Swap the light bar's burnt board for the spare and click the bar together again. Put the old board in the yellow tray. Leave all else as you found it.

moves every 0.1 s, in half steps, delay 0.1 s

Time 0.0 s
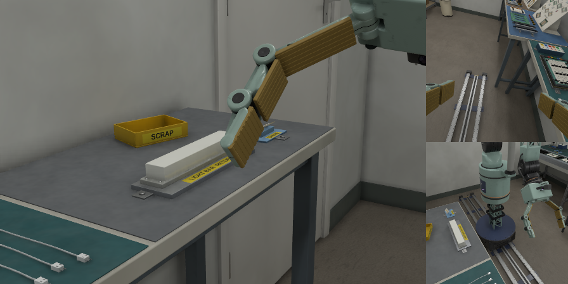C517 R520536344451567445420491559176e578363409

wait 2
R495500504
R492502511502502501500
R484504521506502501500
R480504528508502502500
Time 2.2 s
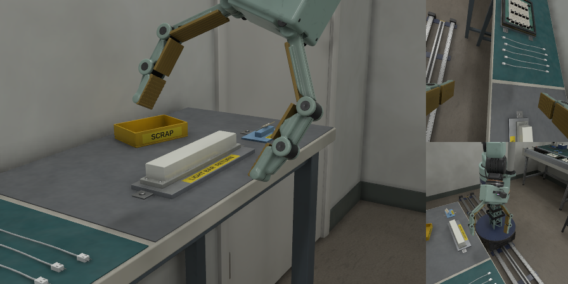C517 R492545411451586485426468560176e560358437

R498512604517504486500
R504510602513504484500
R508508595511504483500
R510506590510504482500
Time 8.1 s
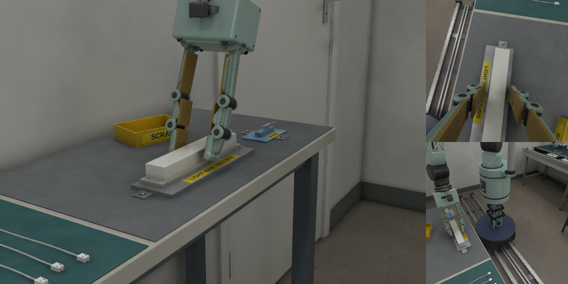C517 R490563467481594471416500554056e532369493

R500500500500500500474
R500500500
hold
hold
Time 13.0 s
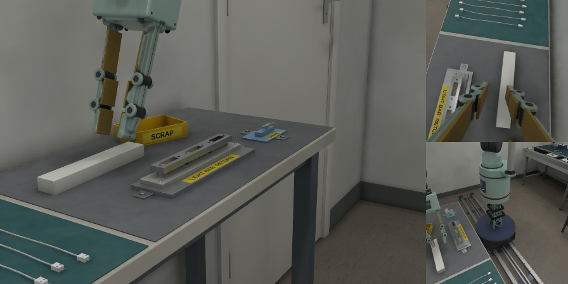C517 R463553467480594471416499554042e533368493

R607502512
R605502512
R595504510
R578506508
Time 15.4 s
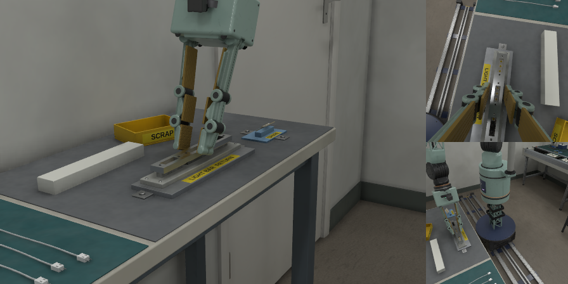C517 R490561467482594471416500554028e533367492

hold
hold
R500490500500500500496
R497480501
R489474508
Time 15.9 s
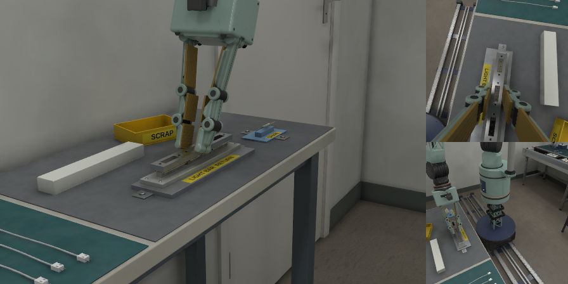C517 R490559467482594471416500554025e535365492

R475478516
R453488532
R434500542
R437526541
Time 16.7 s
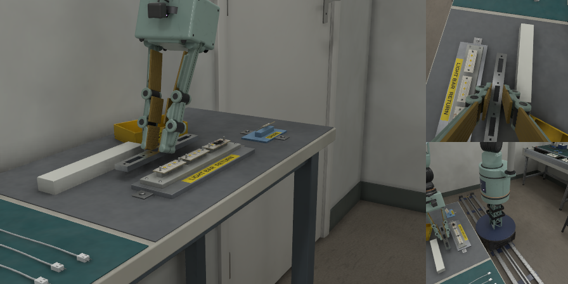C517 R474566477483594470416501554025e527374501

R498516499501502503517
hold
hold
hold
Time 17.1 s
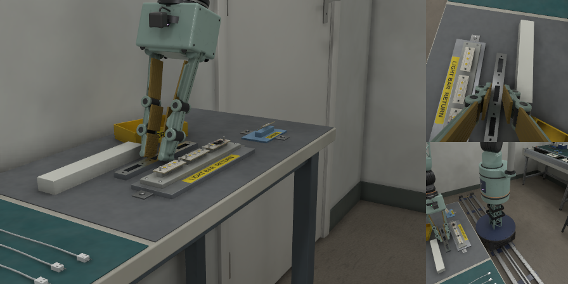C517 R474568477481594471416500554032e526376501

hold
hold
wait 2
R500484500
R504466500501500498494
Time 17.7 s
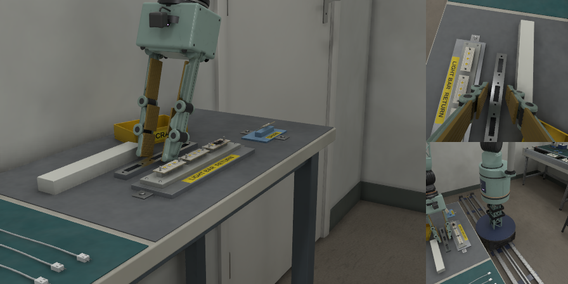C517 R474567477481594471416500554042e526375501

R519444506
R540438510
R571450520
R593474525
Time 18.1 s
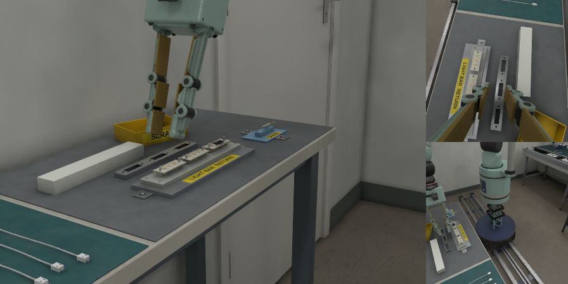C517 R480556478481594471416500555036e534367501

R597494527501498498500
R585500523
R562504515
R542506511500500496500
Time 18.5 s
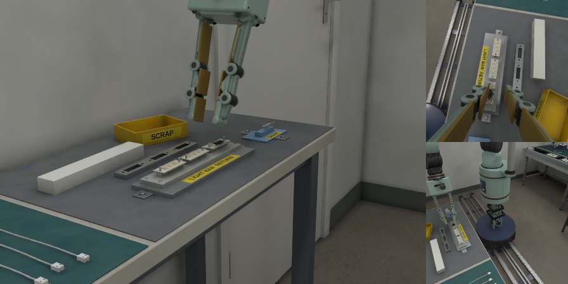C517 R499553484481594472416499554036e542359506

R522506505
hold
hold
R501502498
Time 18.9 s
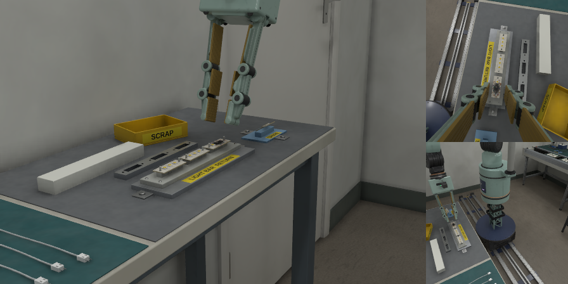C517 R502554485482594472416500554036e542359507

hold
hold
hold
R494510490
R487520482
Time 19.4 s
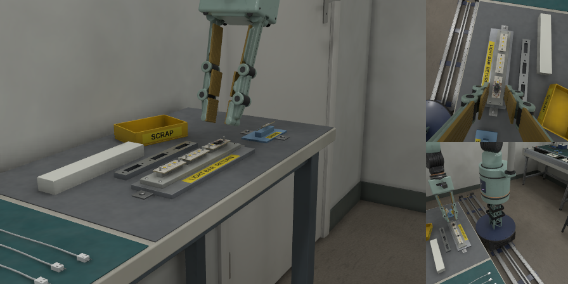C517 R502554485482594472416500554036e542359506

R486532479
R490536485
R493532492
R497520496
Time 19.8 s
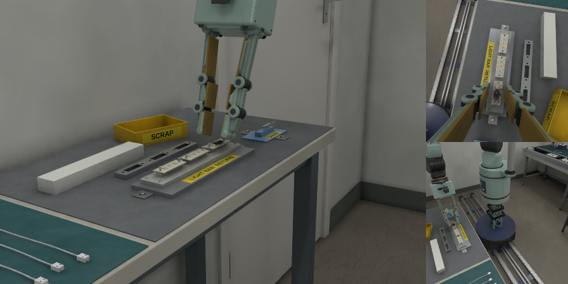C517 R499560481483594472416501554036e536364503

R500508500
hold
hold
R500500500502500501483
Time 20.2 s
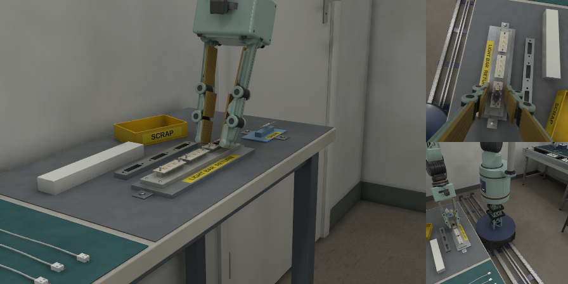C517 R499563481482594472416501554036e534367503

R500500500
R500500500500500500500
hold
R500500500
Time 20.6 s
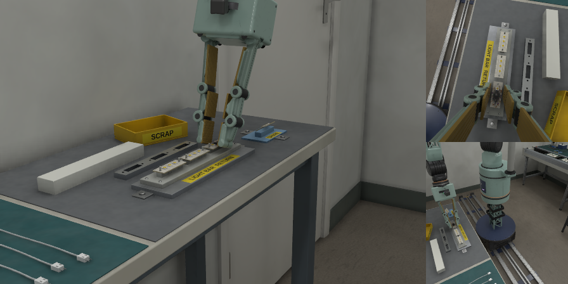C517 R499563481482594472416500554023e534366503

hold
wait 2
R500490500
R499478502
R494472506
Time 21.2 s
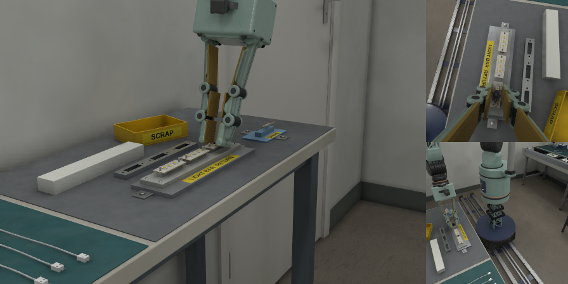C517 R499562481482594472416500554022e534366503

R484474516
R465482536
R448488554497500501500
R432496570
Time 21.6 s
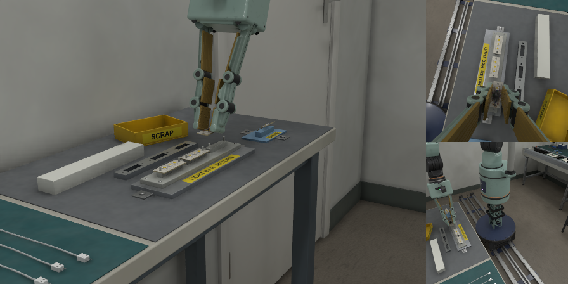C517 R495557484482594472416500554022e538362506

R425498580497500501500
R421498582498500504500
R423500579
R431500569500502504500
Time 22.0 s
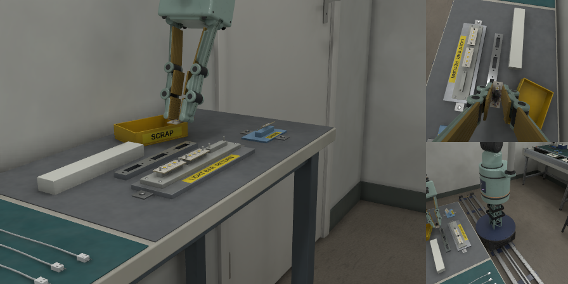C517 R478556502482594470416501554022e535368521

R441500559500502504500
R457500542
R472498526
R488498509
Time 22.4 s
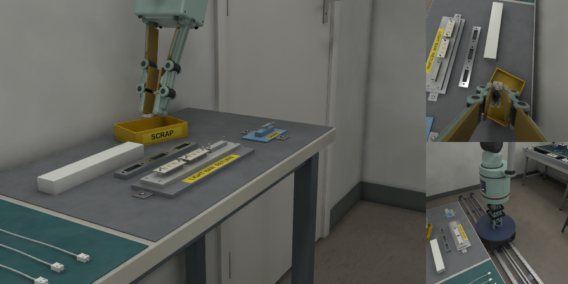C517 R468557513482593469416501554022e533371527

R495500502501500503500
R498500499
hold
hold
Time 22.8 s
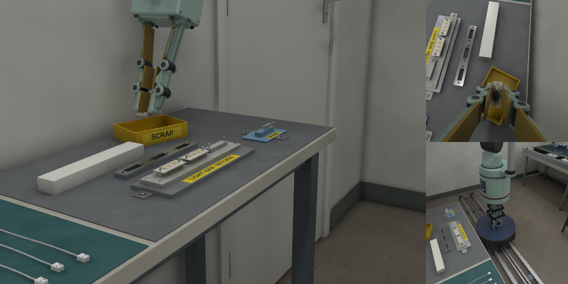C517 R466556514481593469416500554022e533372528

R501516498
R501532498
R501544498
R501542498
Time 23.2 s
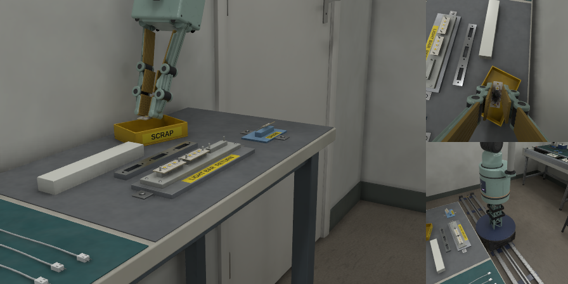C517 R467561514480593469416500554022e530375528

R500532500
R500520500500500500506
R500508500
hold
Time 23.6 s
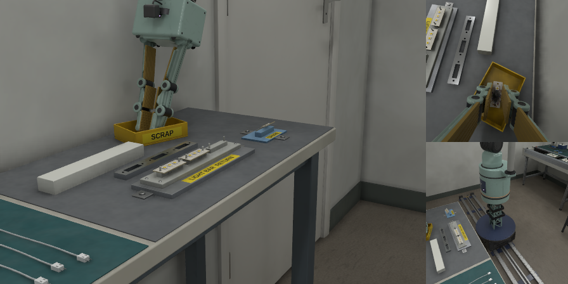C517 R467567514481593469416500554022e527379529

hold
hold
hold
R500486500
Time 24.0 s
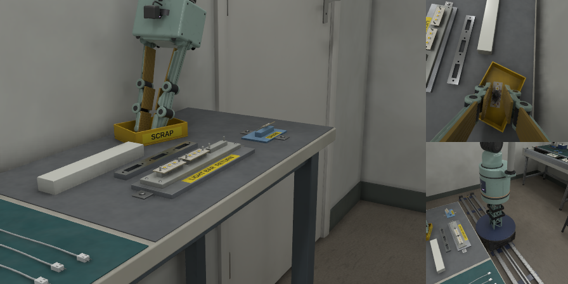C517 R467567514480593469416500554028e527379529

R502470501
R506452501
R514448503500500500505
R540456510499498502500
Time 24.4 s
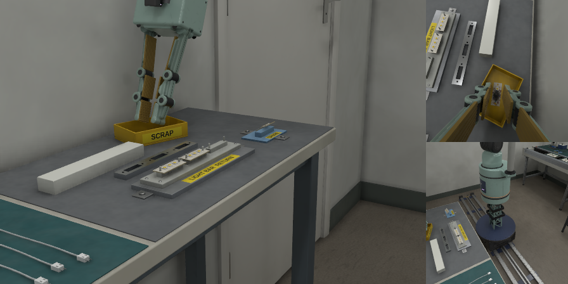C517 R467560514480593469416500554028e531375528

R573468517501496503500
R592484523501496503500
R601494523501496503500
R602502526499494502500
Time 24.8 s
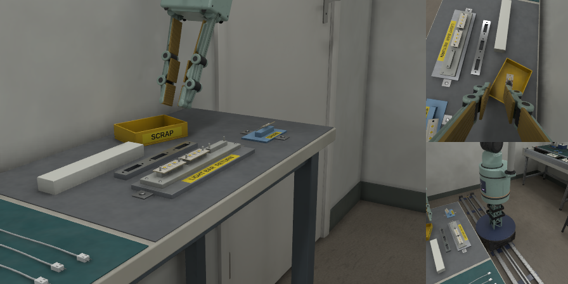C517 R482553518478593469415497552033e540365531

R603504524500494500500
R604504522500494500500
R604504522501494498500
R603504524501494498500
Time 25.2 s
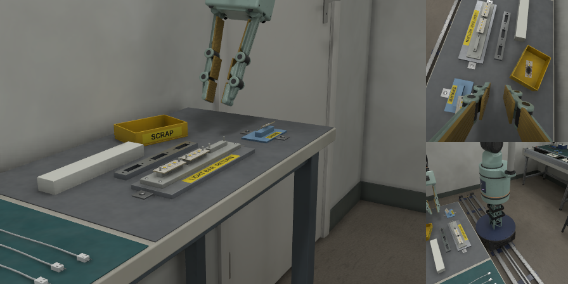C517 R506553524476592469413494549033e549360541

R600504522501494498500
R588506518500496500500
R572508514501496498500
R550510509501496498500
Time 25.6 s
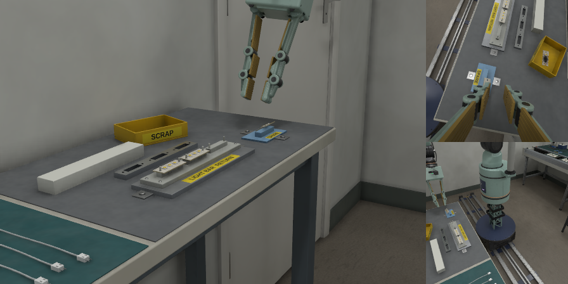C517 R523554528474591469412491547033e554359548

R531510506
R515508501
hold
hold
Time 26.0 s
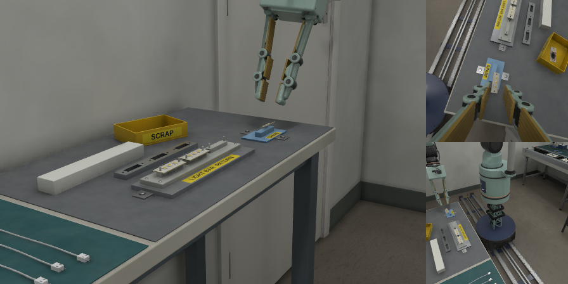C517 R528555529475592469412492546033e555360552

hold
hold
R500500500501494498536
R498502499503488499500
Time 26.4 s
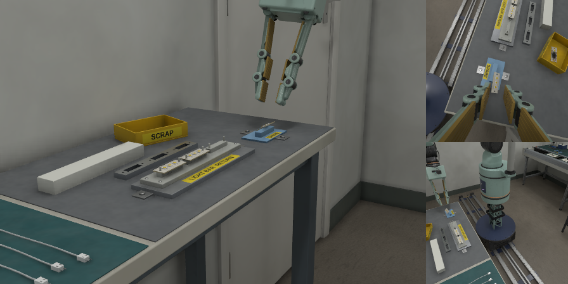C517 R528555529476592469411492545033e555360552

R496502498504480502500
R495502497505474503500
R493502496508468502500
R494502494511464501500
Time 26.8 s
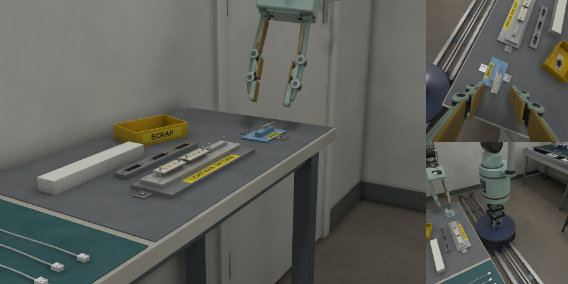C517 R528556528480593468405490530067e554360551

R494504494511462501500
R493502496510462503500
R493504496508464502500
R493502496508464502500
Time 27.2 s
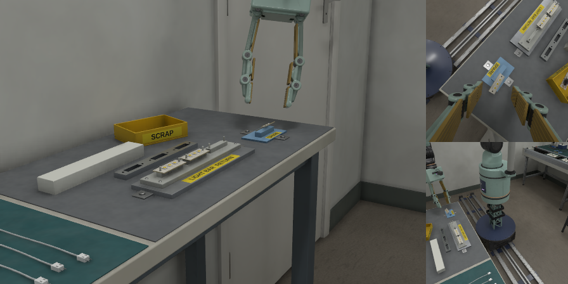C517 R526556527488595470401487499069e552359545

R493502496510462503500
R494502494510462503500
R494502494510464503500
R493504496511464501500
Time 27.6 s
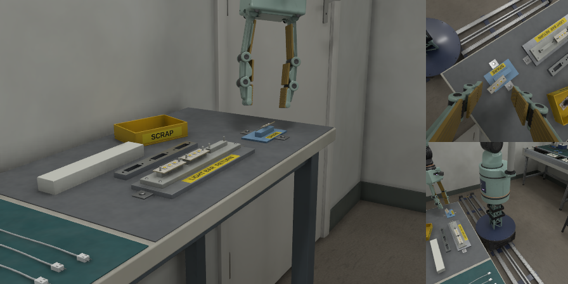C517 R525557526493596474404486474069e550359541

R493504496511464501500
R493504496508462502500
R493502496508462502500
R493502496510464503500
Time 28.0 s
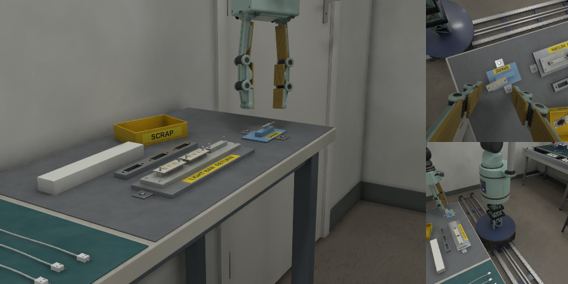C517 R523558525499598479417487445069e547359535

R494502494510464503500
R494504494510464503500
R493504496511464501500
R493502496511464501500
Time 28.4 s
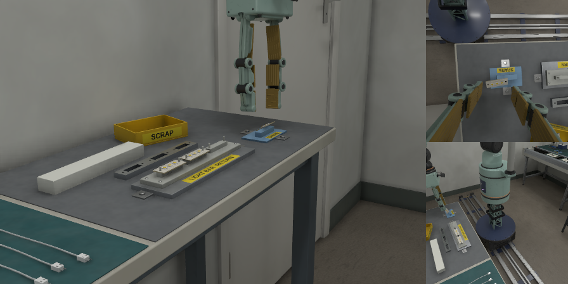C517 R522558524501599486435490425069e546359529

R495502497508468502500
R497502496506472501500
R496502498506480501500
R496502498504488502500
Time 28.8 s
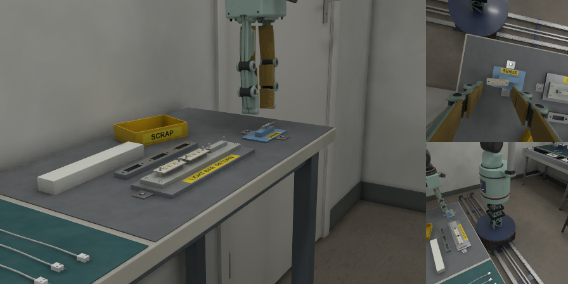C517 R521558524503600491451494413069e545359525

hold
hold
R500498500500500500500
hold
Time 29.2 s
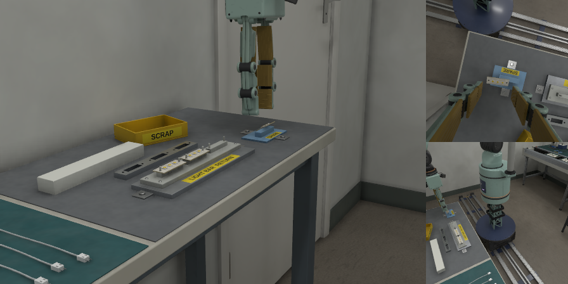C517 R521559524502600492454494411069e544359524

R500500500
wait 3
R500512500
R500524500502500501500
R498534499
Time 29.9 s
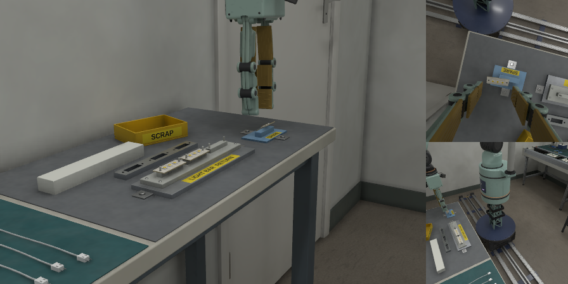C517 R521559524502600492454494411069e544360524

R499534497
R501528498
R500518500
hold
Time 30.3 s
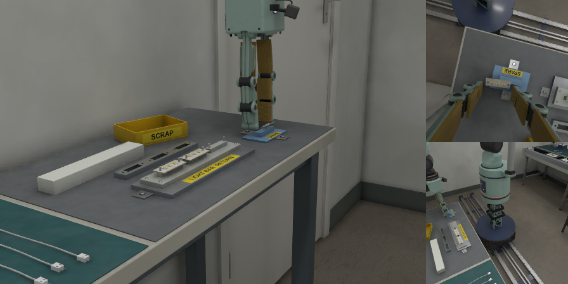C517 R521567523502600493454495411069e537366525

hold
hold
R500500500499500502487
hold
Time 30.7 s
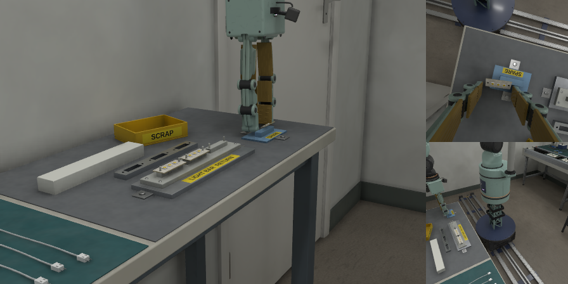C517 R521567523502600493454495411069e537366525

R500500500
hold
hold
hold
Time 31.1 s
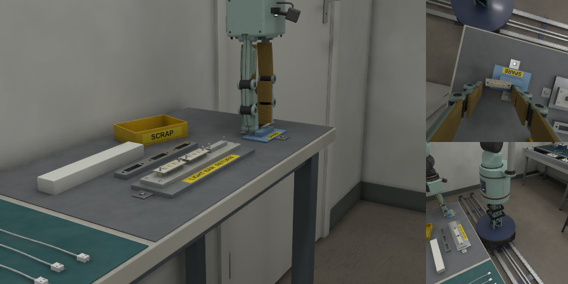C517 R521567523501600492454494411059e537366525

R500500500500500500497
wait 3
R500486500
R501474498502500501500
R501466494507502504500
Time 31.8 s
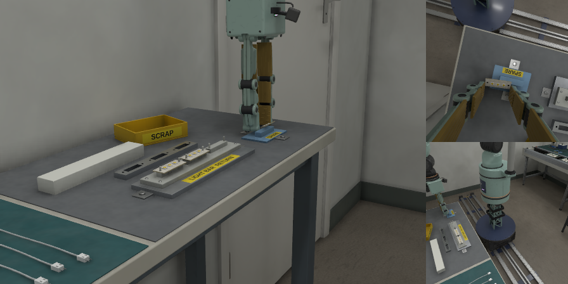C517 R520565523501600493454494411057e540364525

R499472488511502508500
R501480482518506517500
R504490475523508521500
R502500471521510525500
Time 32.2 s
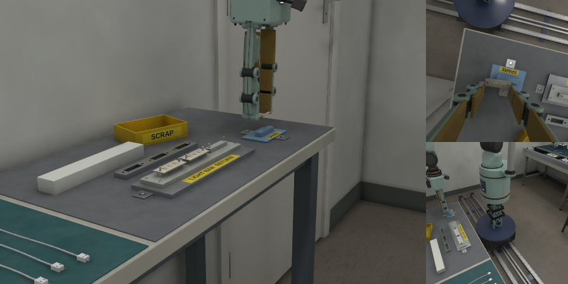C517 R520560521493600503452499413057e543358514

R504510472515510522500
R502518479509508516500
R501522485506506510500
R501522494
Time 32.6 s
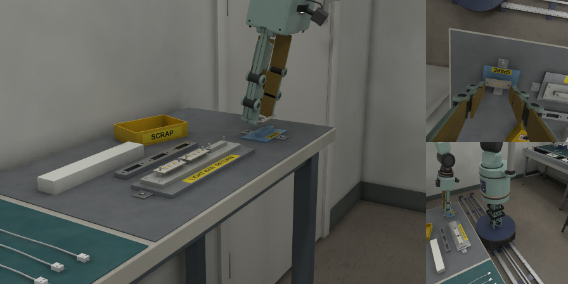C517 R521561516480597513447500415057e539361505

R499516497
R500506500
hold
hold
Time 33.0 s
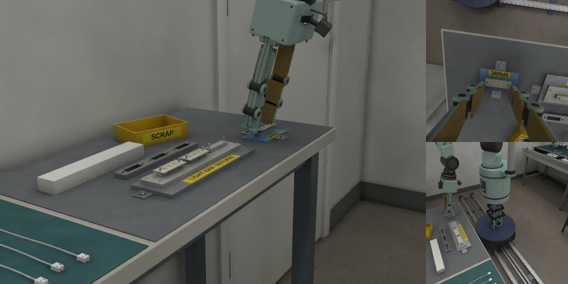C517 R521565515478597514445500416057e535365503

R500502500
R500502500500500500511
hold
hold
hold
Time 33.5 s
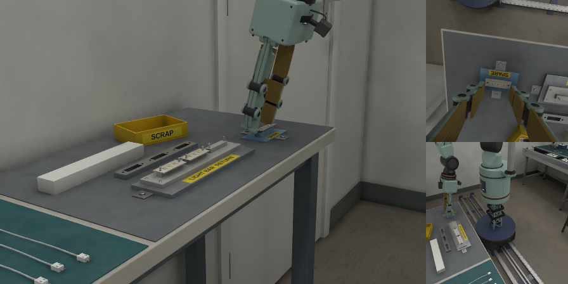C517 R521565515478597514446500416066e535365503

hold
hold
R500484500
R502468501500502500500
R504460502498512499500
